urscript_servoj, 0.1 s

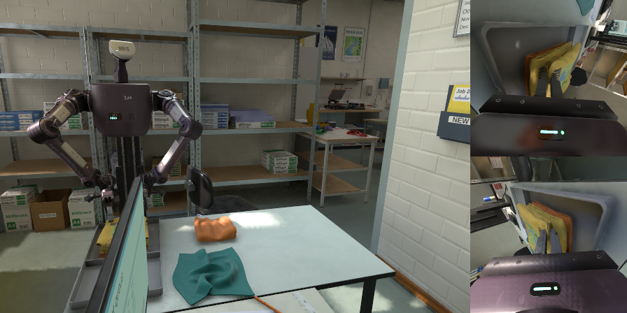R joints 72 16 -147 97 32 -69 23, 467 -44 71, 83 14 -54, -55 0 -84, 6. L joints 69 21 -147 98 42 -65 11, 468 74 71, 83 -14 -54, 55 0 84, 7. Torso joints 810. Base. Camera 1755 164 662, -94 25 -24, 26 97 2
servoj([1.2520, 0.2719, -2.5624, 1.7002, 0.5530, -1.2049, 0.4077]) # right
rq_move(240) # right
servoj([1.2122, 0.3744, -2.5634, 1.7145, 0.7411, -1.1327, 0.1993]) # left
rq_move(239) # left
set_torso([0.810])
set_base([0.000, 0.000, 0.0000])

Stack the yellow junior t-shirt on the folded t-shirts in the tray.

servoj([1.2124, 0.2656, -2.5688, 1.6611, 0.6518, -1.1973, 0.3278]) # right
rq_move(245) # right
servoj([1.1777, 0.3621, -2.5703, 1.6789, 0.8156, -1.1245, 0.1487]) # left
rq_move(241) # left
set_base([0.000, 0.000, -0.0001])
